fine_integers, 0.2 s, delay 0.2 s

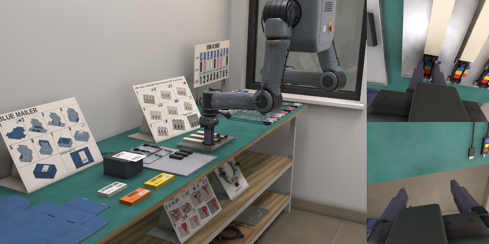R 251 -300 911, 0 0 -100, 0 -100 0, 94. L 375 133 839, 0 0 -100, -1 -100 0, 21. Base. Camera -551 2058 1476, 47 -85 -25, -87 -49 1
25051,-30029,91126,31415,-3,3,9400,37490,13350,83869,31375,-116,46,2051,0,0,0

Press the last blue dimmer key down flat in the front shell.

25002,-30020,91144,31415,-7,-3,9400,37462,13347,84145,31404,-120,10,2564,6,2,1
